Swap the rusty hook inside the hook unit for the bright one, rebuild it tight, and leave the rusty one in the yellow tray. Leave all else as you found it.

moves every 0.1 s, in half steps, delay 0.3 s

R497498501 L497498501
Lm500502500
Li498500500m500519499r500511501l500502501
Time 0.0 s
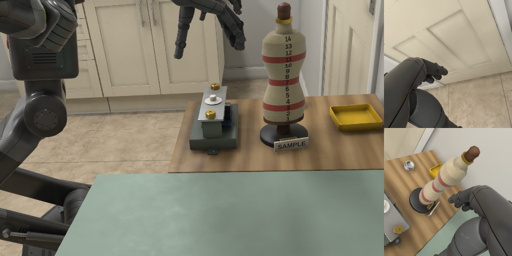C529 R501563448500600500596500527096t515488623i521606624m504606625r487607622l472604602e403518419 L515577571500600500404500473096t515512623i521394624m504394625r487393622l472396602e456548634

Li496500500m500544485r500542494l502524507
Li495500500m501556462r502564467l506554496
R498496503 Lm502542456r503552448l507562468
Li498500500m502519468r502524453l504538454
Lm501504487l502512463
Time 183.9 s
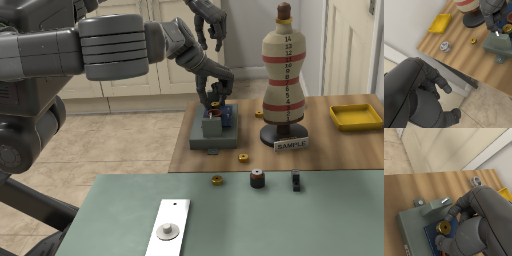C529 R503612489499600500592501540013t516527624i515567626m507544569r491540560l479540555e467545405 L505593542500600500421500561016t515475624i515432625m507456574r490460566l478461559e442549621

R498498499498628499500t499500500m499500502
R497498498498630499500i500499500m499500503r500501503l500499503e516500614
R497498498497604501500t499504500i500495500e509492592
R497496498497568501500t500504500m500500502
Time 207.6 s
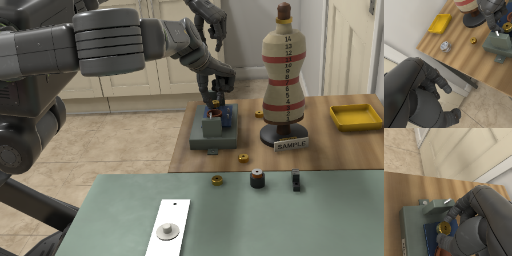C529 R503611489500600500571500571008t515531624i516563625m507545563r490541557l478541552e464541399 L505593542500600500421500561016t515475624i515432625m507456574r490460566l478461559e442549621

R498460496
R497442482500502500500
R497438463500506500500
R497446430500512500500
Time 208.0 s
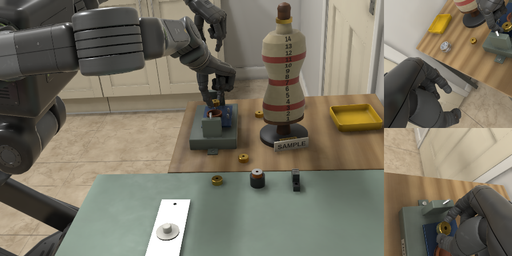C529 R503608489500600500571500570008t515530624i515562625m507545563r490542556l478542551e463540398 L505593542500600500421500561016t515475624i515432625m507456574r490460566l478461559e442549621

R496458404500518500500e444480430
R495472384500520500500e432486420
R495476379500522500500e429494425
R495494386500520500500e429506428
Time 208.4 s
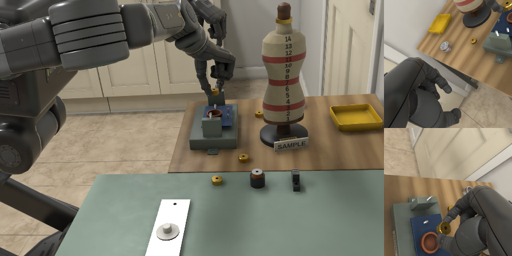C529 R503599478500600500576500566008t515530624i515562625m507545563r490542556l478542551e456535389 L505593542500600500421500561016t515475624i515432625m507456574r490460566l478461559e442549621

R495516394499520502500
R495554410499516502500
R497580425499512502500
R499596438500510500500
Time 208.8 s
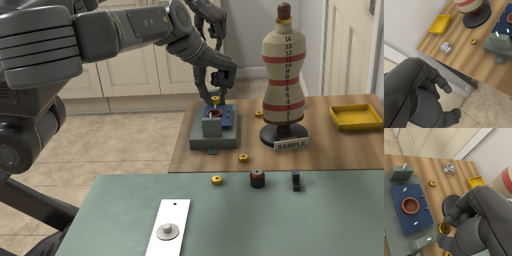C529 R503597456500600500584500555008t515530624i515562625m507545563r490542556l478542551e443535375 L505593541500600500421500561016t515475624i515432625m507456574r490460566l478461559e442549621

R498594447500510500500
R497574463e490534489
R497550479e496520495
R497532493e501512498
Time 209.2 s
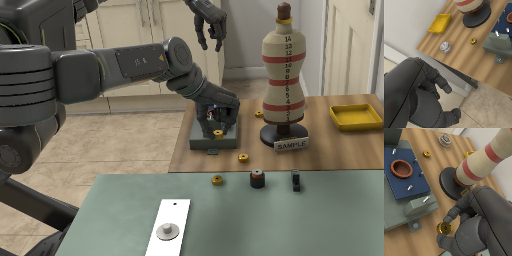C529 R503614444500600500588500548008t515530624i515562625m507545563r490542556l478542551e437545369 L505593541500600500421500561016t515475624i515432625m507456574r490460566l478461559e442549621

R498524499t501511497i502488496r500501500e503512499
R497516501t501504499i501495499
R500506500t500499500i500501500r500499500
Rt500499500r500499500
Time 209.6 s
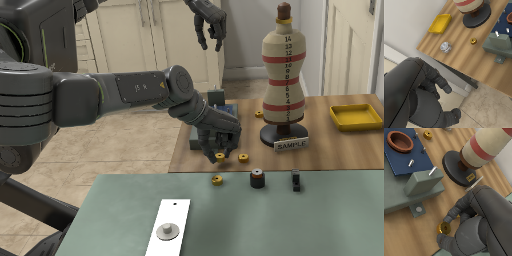C529 R502622441500600500588500547008t515530624i515562625m507545563r490542556l478542551e437548369 L505593541500600500421500561016t515475624i515432625m507456574r490460566l478461559e442549621

Rt500499500i500502500
Rt500498500i500502500
Rt500495500i500506500m500500501r500500501l500500501
Rm500499505r500499502l500498504
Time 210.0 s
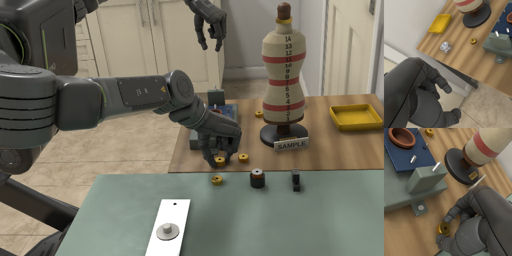C529 R503623441500600500588500547011t515528624i515564626m507545563r490542556l478542551e437549369 L505593541500600500421500561016t515475624i515432625m507456574r490460566l478461559e442549621

Rt500497500m500499506r500499506l500499503
Ri500501500m500500506r500499505l501498505
R498490499m499500506l500500503
R498472499m500500502r500500502l500500503
